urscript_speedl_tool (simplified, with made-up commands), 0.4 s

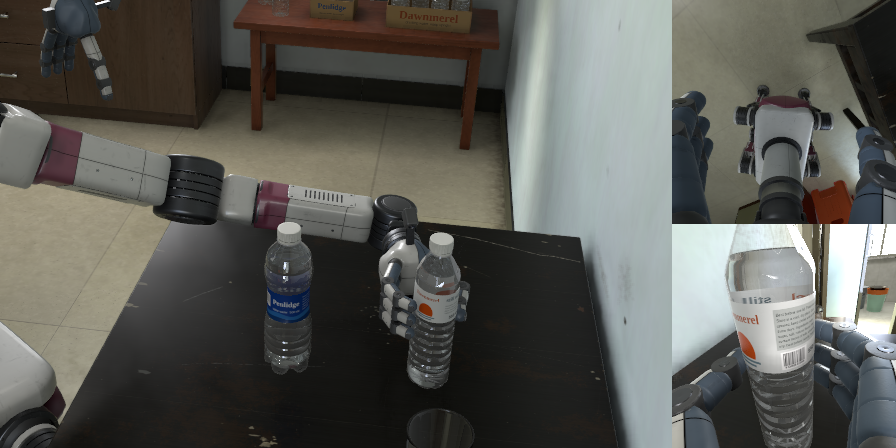R 156 752 990, 18 0 -98, -98 0 -18, 51, tips 0 -39 145, 23 30 146, 0 30 146, -23 30 147. L -417 632 1472, 0 100 0, 73 0 -69, 126, tips 0 76 145, 23 -74 147, 0 -74 147, -23 -74 147. Camera 860, 2 53 85, 100 -4 0

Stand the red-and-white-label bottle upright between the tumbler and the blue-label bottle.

right: speedl(in_tool([-0.006, -0.001, 0.002, 0.00, 0.00, 0.00]), a=5)
right: rq_move(182)
right: set_thumb([0.000, 0.000, 0.000])
right: set_index([0.000, 0.000, 0.000])
right: set_middle([0.000, 0.000, 0.000])
right: set_ring([0.000, 0.000, 0.000])
left: speedl(in_tool([0.000, 0.000, 0.000, 0.00, 0.00, 0.00]), a=5)
left: rq_move(0)
left: set_thumb([0.000, 0.000, 0.000])
left: set_index([0.000, 0.000, 0.000])
left: set_middle([0.000, 0.000, 0.000])
left: set_ring([0.000, 0.000, 0.000])
